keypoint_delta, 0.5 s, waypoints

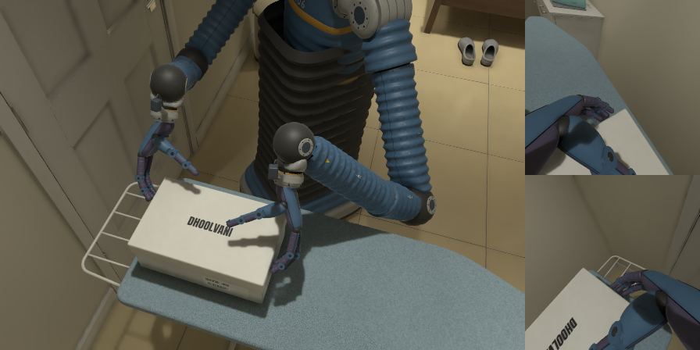R -212 839 598, 43 53 -73, -85 52 -13, 116, tips 15 -27 139, 23 111 142, 6 111 142, -11 112 137. L -17 839 436, -71 56 -42, -70 -50 51, 116, tips 15 27 139, 23 -111 142, 6 -111 142, -11 -112 137. Camera 1870, 0 80 60, 100 0 0

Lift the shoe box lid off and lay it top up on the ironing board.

R507488496500500500500501500 L493488504500501501499501500m500501500
